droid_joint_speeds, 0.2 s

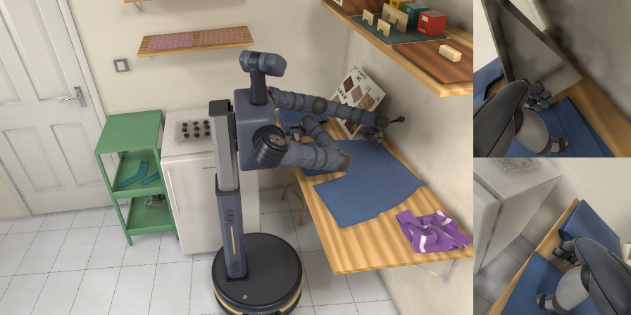R joints 65 -11 -93 94 62 -56 5, 261 265 31, 0 2 -100, -19 98 2, 59, tips 15 10 124, 21 84 126, 4 84 125, -12 85 122, -26 84 111. L joints 69 14 -72 56 29 -108 128, 671 225 39, 16 6 -98, 4 -100 -6, 60, tips 15 -9 124, 21 -84 126, 4 -84 125, -12 -85 122, -26 -84 111. Torso joints 739. Base. Camera -54 -1277 1103, 0 81 -59, 100 -5 -7

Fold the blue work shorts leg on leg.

[0.00, 0.00, 0.00, 0.00, 0.00, 0.00, 0.00, 0.38, 0.000, 0.000, 0.000, 0.000, 0.000, 0.000, 0.000, 0.000, 0.000, 0.000, 0.000, 0.000, 0.000, 0.000, 0.000, -0.03, -0.04, -0.01, -0.13, -0.03, 0.10, -0.02, 0.37, 0.000, 0.000, 0.000, 0.000, 0.000, 0.000, 0.000, 0.000, 0.000, 0.000, 0.000, 0.000, 0.000, 0.000, 0.000, 0.000, 0.000, 0.000, 0.00]
